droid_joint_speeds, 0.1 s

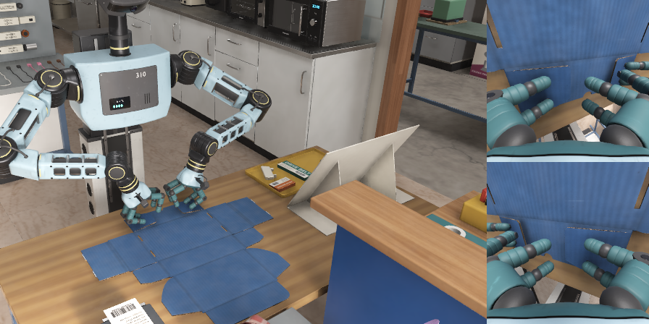R joints 52 50 -81 120 -111 62 -23, 358 -60 17, 0 42 -91, 0 -91 -42, 40, tips 19 -28 112, 19 28 112, -19 28 112, -19 -28 113. L joints 54 47 -82 119 -112 62 -21, 359 45 18, 0 -42 -91, 0 -91 42, 41, tips 19 28 113, 19 -29 113, -19 -28 113, -19 28 112. Torso joints 669. Base. Camera 1599 -583 890, -73 51 -45, 56 83 3

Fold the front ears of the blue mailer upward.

[0.00, 0.00, 0.00, 0.00, 0.00, 0.00, 0.00, 0.64, 0.000, 0.000, 0.000, 0.000, 0.000, 0.000, 0.000, 0.000, 0.000, 0.000, 0.000, 0.000, 0.00, 0.00, 0.00, 0.00, 0.00, 0.00, 0.00, 0.62, 0.000, 0.000, 0.000, 0.000, 0.000, 0.000, 0.000, 0.000, 0.000, 0.000, 0.000, 0.000, 0.000, 0.000, 0.000, 0.00]
